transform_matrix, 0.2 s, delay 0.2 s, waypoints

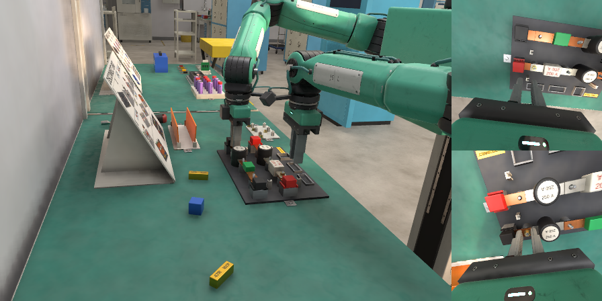R 601 -95 850, -1 -1 -100, 0 100 -1, 18. L 505 107 892, 0 0 -100, -5 -100 0, 18. Base. Camera 863 861 1229, -22 -90 -38, -97 22 4
right matrix: -1.000 0.004 -0.009 0.601 0.004 1.000 -0.006 -0.095 0.009 -0.006 -1.000 0.850; gripper: 0.018
left matrix: 0.999 -0.047 0.004 0.505 -0.047 -0.999 -0.001 0.107 0.004 0.001 -1.000 0.892; gripper: 0.018
base: 0.000 0.000 0.000

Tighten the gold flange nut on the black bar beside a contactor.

right matrix: -0.586 -0.810 -0.004 0.602 -0.810 0.586 -0.004 -0.095 0.005 0.001 -1.000 0.849
left matrix: 0.723 0.691 0.004 0.479 0.691 -0.723 0.002 0.131 0.004 0.001 -1.000 0.898
base: -0.001 0.000 0.000
